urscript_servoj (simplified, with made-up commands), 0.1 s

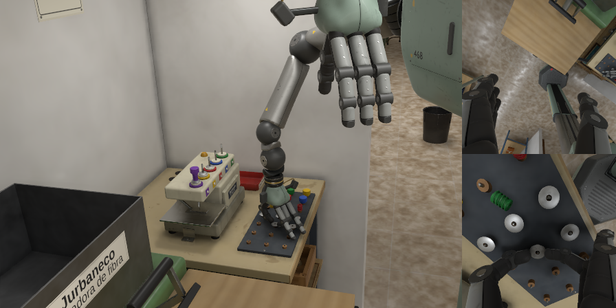R joints 57 58 -114 85 -37 -12 -7, 379 -413 8, 0 1 -100, -52 86 1, 19, tips 0 -21 129, 23 96 135, 0 16 130, -23 96 135. L joints -17 140 38 112 -78 47 -128, 443 301 624, 0 0 -100, 0 -100 0, 126, tips 0 76 145, 23 -74 147, 0 -74 147, -23 -74 147. Torso joints 922. Base. Camera 678 895 803, -12 -92 -37, -99 16 -7
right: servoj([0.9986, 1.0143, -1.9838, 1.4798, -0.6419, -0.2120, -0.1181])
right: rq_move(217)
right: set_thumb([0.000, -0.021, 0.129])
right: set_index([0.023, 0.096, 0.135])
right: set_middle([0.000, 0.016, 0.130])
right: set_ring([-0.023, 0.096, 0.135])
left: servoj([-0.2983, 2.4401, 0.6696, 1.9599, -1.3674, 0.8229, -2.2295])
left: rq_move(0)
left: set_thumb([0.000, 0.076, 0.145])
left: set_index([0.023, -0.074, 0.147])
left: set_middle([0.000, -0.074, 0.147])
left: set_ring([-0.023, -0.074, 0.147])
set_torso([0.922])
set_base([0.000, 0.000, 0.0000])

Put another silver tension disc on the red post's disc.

right: servoj([1.0003, 1.0165, -1.9834, 1.4831, -0.6439, -0.2128, -0.1177])
right: rq_move(249)
right: set_thumb([0.000, -0.017, 0.127])
right: set_index([0.023, 0.094, 0.137])
right: set_middle([0.000, 0.009, 0.128])
right: set_ring([-0.023, 0.094, 0.137])
set_base([0.000, 0.000, 0.0001])
